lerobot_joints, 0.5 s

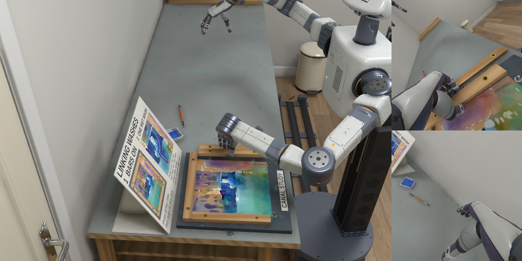R joints 94 79 -66 105 -98 83 -155, 519 -421 1140, 0 0 -100, 100 0 0, 96, tips 15 -12 123, 21 106 124, 4 106 125, -13 107 122, -28 104 102. L joints 66 37 -71 87 102 -73 -60, 530 101 883, 0 0 -100, 20 98 0, 25, tips 16 -25 124, 21 -65 125, 4 -65 125, -12 -65 122, -28 -61 109. Torso joints 676. Base. Camera 788 1311 1934, -8 -79 -61, -99 10 -1
{"right_j1.pos": 93.7, "right_j2.pos": 78.7, "right_j3.pos": -65.9, "right_j4.pos": 104.9, "right_j5.pos": -98.2, "right_j6.pos": 83.3, "right_j7.pos": -154.6, "right_grip.pos": 100, "right_thumb_x.pos": 15.0, "right_thumb_y.pos": -12.0, "right_thumb_z.pos": 123.1, "right_index_x.pos": 21.1, "right_index_y.pos": 105.6, "right_index_z.pos": 124.2, "right_middle_x.pos": 4.0, "right_middle_y.pos": 106.3, "right_middle_z.pos": 125.3, "right_ring_x.pos": -12.5, "right_ring_y.pos": 106.7, "right_ring_z.pos": 121.6, "right_little_x.pos": -28.1, "right_little_y.pos": 104.4, "right_little_z.pos": 102.2, "left_j1.pos": 66.1, "left_j2.pos": 37.5, "left_j3.pos": -70.9, "left_j4.pos": 87.2, "left_j5.pos": 102.3, "left_j6.pos": -72.6, "left_j7.pos": -59.6, "left_grip.pos": 26, "left_thumb_x.pos": 15.9, "left_thumb_y.pos": -24.9, "left_thumb_z.pos": 124.2, "left_index_x.pos": 20.9, "left_index_y.pos": -65.3, "left_index_z.pos": 125.2, "left_middle_x.pos": 4.4, "left_middle_y.pos": -64.7, "left_middle_z.pos": 125.4, "left_ring_x.pos": -12.4, "left_ring_y.pos": -64.5, "left_ring_z.pos": 121.9, "left_little_x.pos": -27.6, "left_little_y.pos": -61.2, "left_little_z.pos": 109.4, "t1.pos": 675.9, "forward.pos": 0.0, "left.pos": 0.0, "turn_left.pos": 0.0}

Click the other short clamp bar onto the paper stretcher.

{"right_j1.pos": 93.7, "right_j2.pos": 78.7, "right_j3.pos": -65.9, "right_j4.pos": 104.9, "right_j5.pos": -98.2, "right_j6.pos": 83.3, "right_j7.pos": -154.6, "right_grip.pos": 100, "right_thumb_x.pos": 14.9, "right_thumb_y.pos": -12.0, "right_thumb_z.pos": 123.1, "right_index_x.pos": 21.1, "right_index_y.pos": 105.6, "right_index_z.pos": 124.3, "right_middle_x.pos": 3.9, "right_middle_y.pos": 106.3, "right_middle_z.pos": 125.3, "right_ring_x.pos": -12.6, "right_ring_y.pos": 106.7, "right_ring_z.pos": 121.6, "right_little_x.pos": -28.1, "right_little_y.pos": 104.3, "right_little_z.pos": 102.2, "left_j1.pos": 65.5, "left_j2.pos": 37.0, "left_j3.pos": -70.8, "left_j4.pos": 86.5, "left_j5.pos": 102.4, "left_j6.pos": -72.5, "left_j7.pos": -61.5, "left_grip.pos": 11, "left_thumb_x.pos": 16.0, "left_thumb_y.pos": -39.7, "left_thumb_z.pos": 120.6, "left_index_x.pos": 20.6, "left_index_y.pos": -58.7, "left_index_z.pos": 123.4, "left_middle_x.pos": 4.6, "left_middle_y.pos": -58.9, "left_middle_z.pos": 123.5, "left_ring_x.pos": -12.8, "left_ring_y.pos": -62.1, "left_ring_z.pos": 121.2, "left_little_x.pos": -27.5, "left_little_y.pos": -61.8, "left_little_z.pos": 109.4, "t1.pos": 676.0, "forward.pos": 0.0, "left.pos": 0.1, "turn_left.pos": 0.0}
